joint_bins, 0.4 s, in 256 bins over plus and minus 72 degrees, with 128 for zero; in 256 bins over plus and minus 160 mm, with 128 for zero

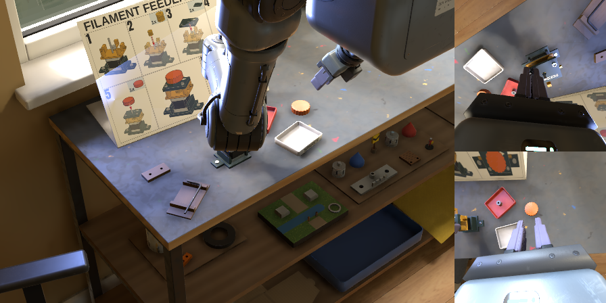R joints 4 49 -58 109 3 -51 -117, 389 -215 125, 54 5 -84, 9 -100 0, 22. L joints 14 -2 -33 71 -41 -81 38, 407 -1 90, 0 0 -100, 59 81 0, 7. Torso joints 712. Base. Camera -629 799 1148, 61 -44 -66, -60 -80 -2

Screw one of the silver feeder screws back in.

128 128 128 128 128 128 128 59 143 133 113 117 93 143 85 0 128 128 128 128
